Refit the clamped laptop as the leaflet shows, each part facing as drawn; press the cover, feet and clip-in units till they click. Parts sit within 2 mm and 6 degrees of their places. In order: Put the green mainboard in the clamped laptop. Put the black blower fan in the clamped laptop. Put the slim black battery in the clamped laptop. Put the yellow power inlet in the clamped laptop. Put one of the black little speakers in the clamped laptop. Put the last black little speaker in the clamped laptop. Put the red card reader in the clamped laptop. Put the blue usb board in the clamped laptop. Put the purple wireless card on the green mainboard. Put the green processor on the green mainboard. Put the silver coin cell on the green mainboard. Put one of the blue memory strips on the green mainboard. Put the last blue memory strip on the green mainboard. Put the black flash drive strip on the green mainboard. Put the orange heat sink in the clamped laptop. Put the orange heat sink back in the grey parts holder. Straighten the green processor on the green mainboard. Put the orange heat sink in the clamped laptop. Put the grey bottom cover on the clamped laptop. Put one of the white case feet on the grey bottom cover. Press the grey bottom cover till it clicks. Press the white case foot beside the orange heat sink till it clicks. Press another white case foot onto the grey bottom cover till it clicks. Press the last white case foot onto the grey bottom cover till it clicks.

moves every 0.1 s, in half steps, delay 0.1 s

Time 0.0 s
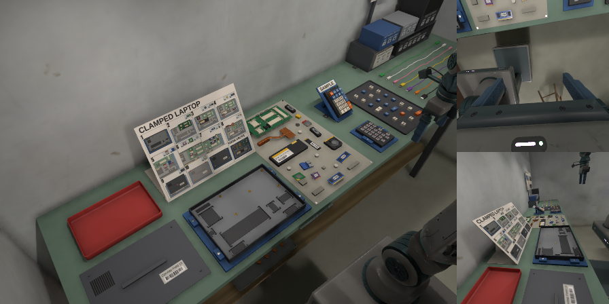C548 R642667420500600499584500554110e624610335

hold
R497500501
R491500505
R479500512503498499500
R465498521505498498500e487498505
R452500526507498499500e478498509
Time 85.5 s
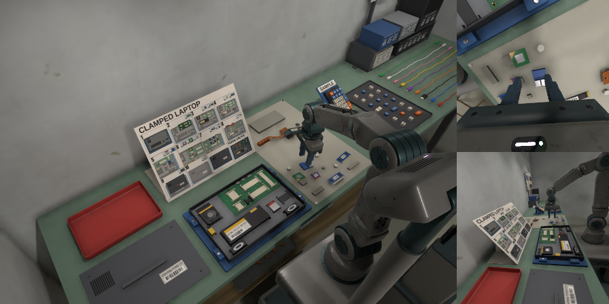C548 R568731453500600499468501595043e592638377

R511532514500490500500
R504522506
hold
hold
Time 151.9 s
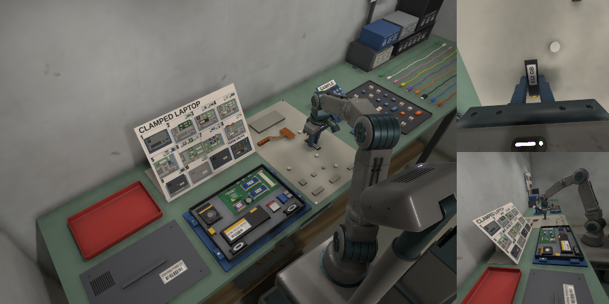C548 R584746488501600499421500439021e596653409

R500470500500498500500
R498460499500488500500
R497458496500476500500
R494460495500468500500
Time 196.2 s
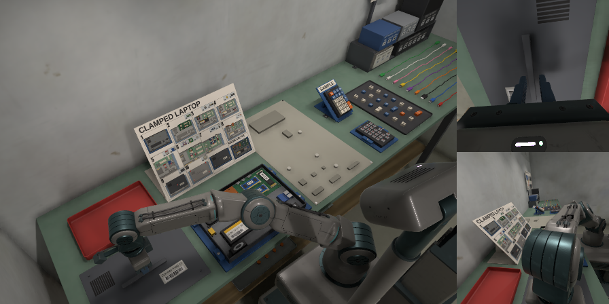C548 R428738353501600500444500583023e511693374

Re500466513
Re501472512
R500500500e500478509
R500498500
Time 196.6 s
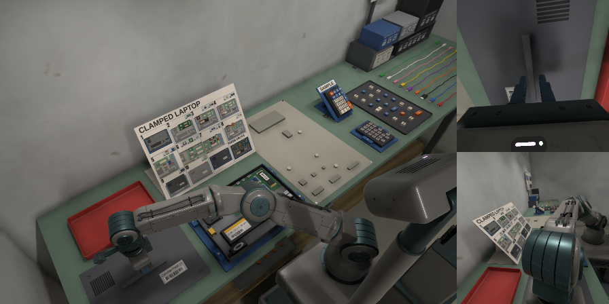C548 R428738353501600500444500583023e511687377

hold
hold
hold
R502500501
R505514498
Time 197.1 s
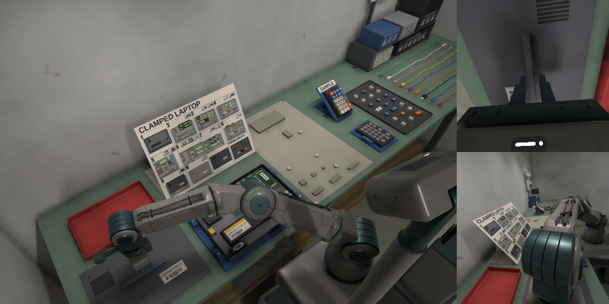C548 R428738353501600500444500583023e511686378

R509528495501498503500
R506534496
R503528499
R500518500
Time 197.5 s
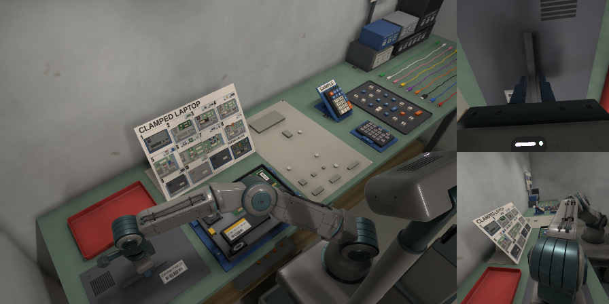C548 R429743352500600501443499582023e512684380

hold
hold
R499498502500500500477
hold
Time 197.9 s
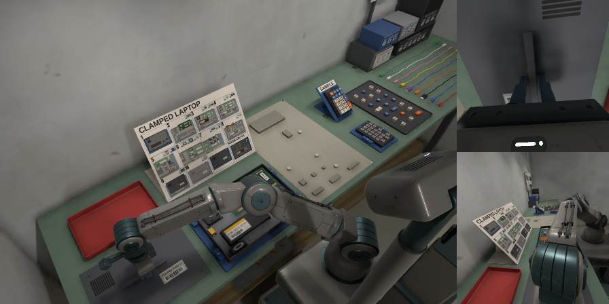C548 R429745352500600501443499582023e512684380

hold
hold
R500496500
R500484500
R502466501
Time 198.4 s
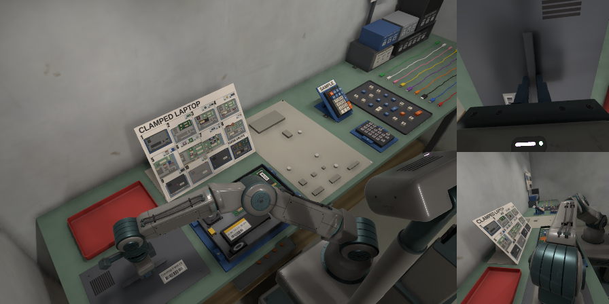C548 R429745352500600501443499582013e512684380

R507442504
R518426509
R543434525500498500500
R568452544
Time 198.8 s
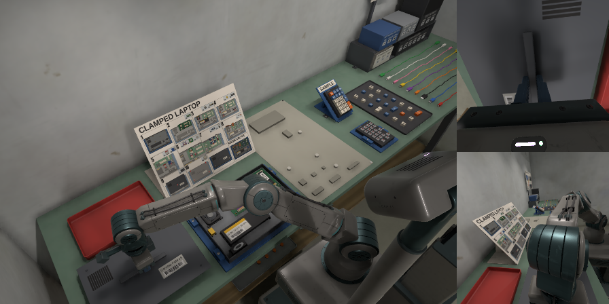C548 R430735353500600501443500582013e514681379

R586474557
R593490561
R595496560e590434553
R595496560
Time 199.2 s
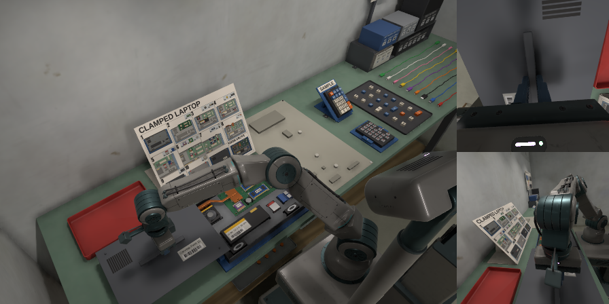C548 R447729364500600501443499582013e531664391

R593498561500498500500
R593498561
R595496562
R595496562
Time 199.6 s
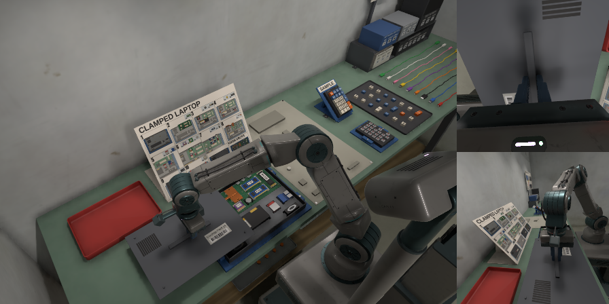C548 R467729377499600501442499581013e551652397

R593498561501498498500
R593498561
R593496561
R595498562
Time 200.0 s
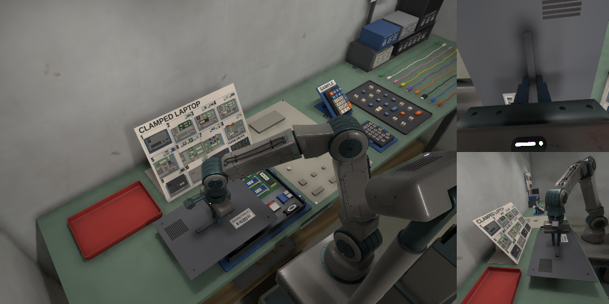C548 R487729390500600500441499581013e571643393

R591504560
R582508555
R559516540501500498500
R533522523
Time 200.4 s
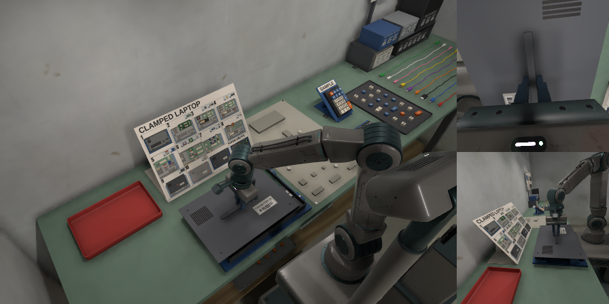C548 R506730403500600500441500581013e584638378

R514516509
hold
R500498500
hold
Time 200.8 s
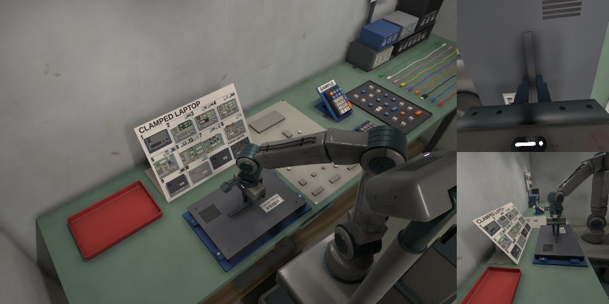C548 R511733406501600501441500581013e585638377

hold
R499500502
R499502502
R499504502
R500506500
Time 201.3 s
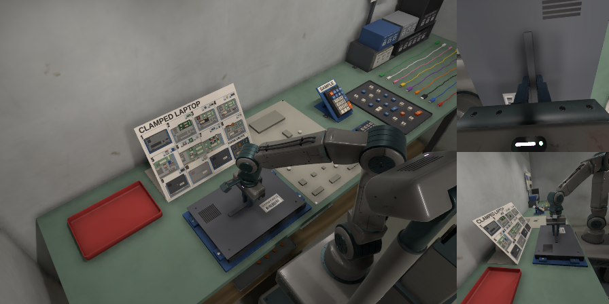C548 R510734406501600501441500581013e585638377

R500506500
R500506500
R500510500
R500514500
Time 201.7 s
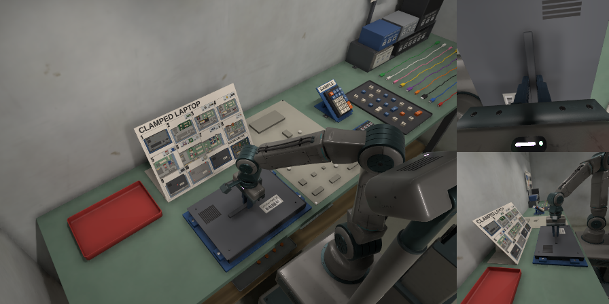C548 R510735406501600501441500581013e584638378

R500518500498500499500
R499522502
R499524502
hold
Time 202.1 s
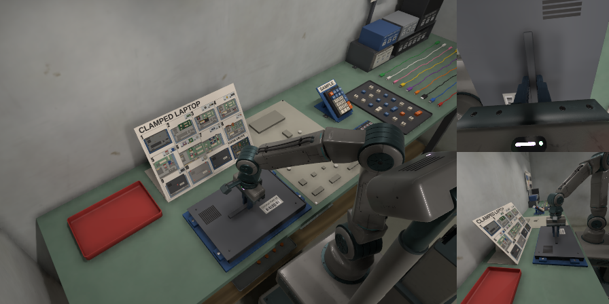C548 R511736406501600500441500581013e584638379

hold
R500508500
R500496500
R500494500
hold
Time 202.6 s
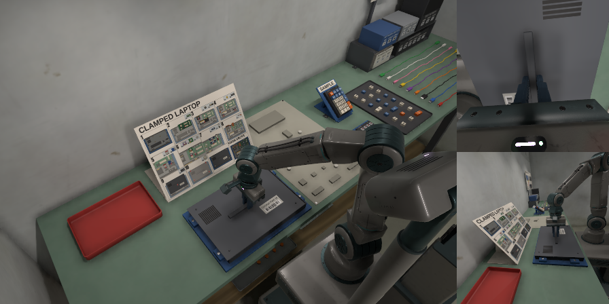C548 R510735406501600500441500581013e584638378

hold
hold
R500490500
R500486500
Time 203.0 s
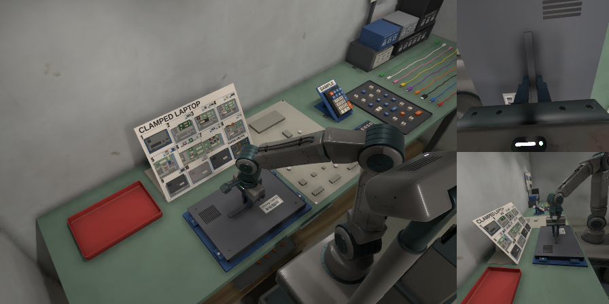C548 R510735406501600500441501581013e584638378

R500488500
hold
hold
hold
R502504501
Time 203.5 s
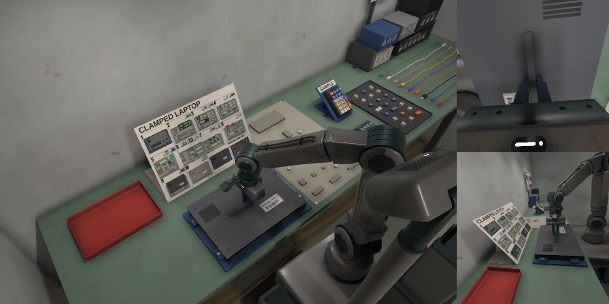C548 R510733406501600500441501581013e584638377

R502508501
R502510501
R500508500
R500510500
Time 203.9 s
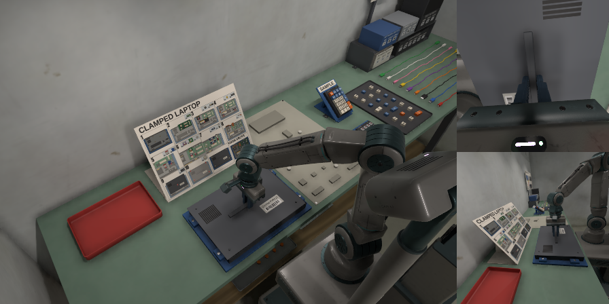C548 R511735406501600500441501581013e584638378

R500514500
R500518500
R500522500
R500524500
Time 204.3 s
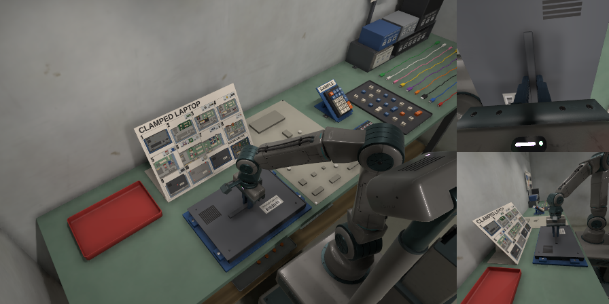C548 R511736406501600500441500581013e584638379

hold
R500524500500500500500
hold
R500522500
R500508500
R500496500
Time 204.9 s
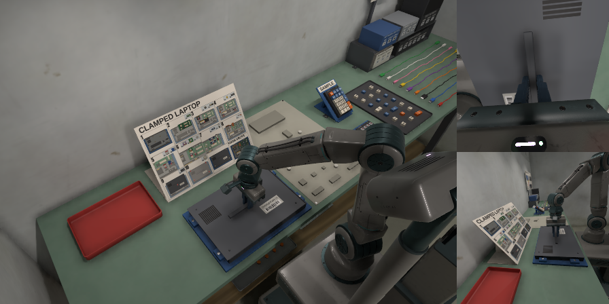C548 R511736406500600500441500581013e584638379

R500494500
R500494500
hold
hold
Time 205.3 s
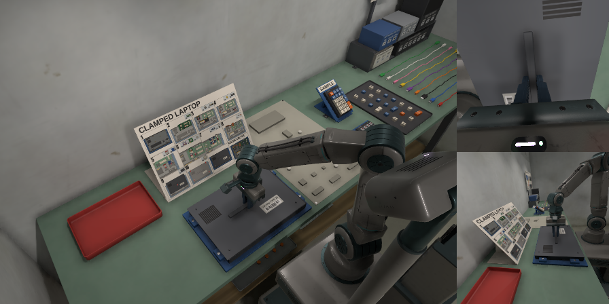C548 R511735406501600500441500581013e584638378

R500500500
R500502500
R500502500
hold
hold
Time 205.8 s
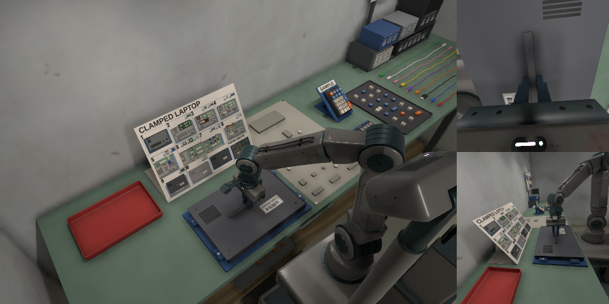C548 R511735406501600500441500581013e584638378

R500500500500500500510
R500500500500500500505
hold
hold
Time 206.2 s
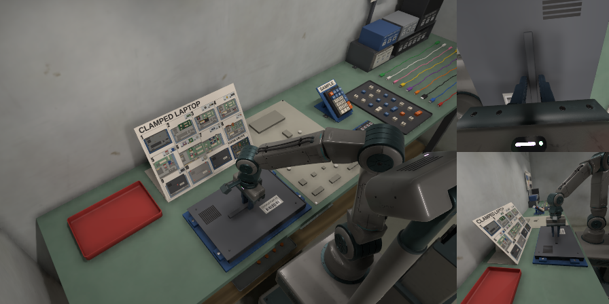C548 R510735406501600500441500581018e584638379

hold
R502494501
R502486501
R500484500
R500486500
